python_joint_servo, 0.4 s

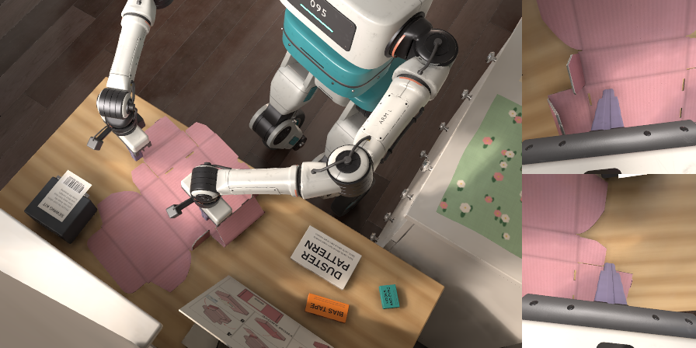R joints 82 20 -93 56 -93 81 -143, 593 -163 40, 1 0 -100, 1 -100 0, 0. L joints 84 15 -102 62 -85 72 -133, 560 78 15, 0 -8 -100, 0 -100 8, 0. Torso joints 319. Base. Camera 786 477 1338, -28 -27 -92, -73 68 2
right.servo_j([1.436, 0.342, -1.622, 0.980, -1.622, 1.417, -2.502])
right.gripper.move(0.000)
left.servo_j([1.464, 0.253, -1.783, 1.075, -1.485, 1.255, -2.325])
left.gripper.move(0.000)
torso.move(0.319)
base.move(0.000, 0.000, 0.000)

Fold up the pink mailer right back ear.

right.servo_j([1.435, 0.337, -1.621, 0.970, -1.621, 1.417, -2.508])
left.servo_j([1.471, 0.258, -1.781, 1.087, -1.486, 1.255, -2.319])
torso.move(0.318)
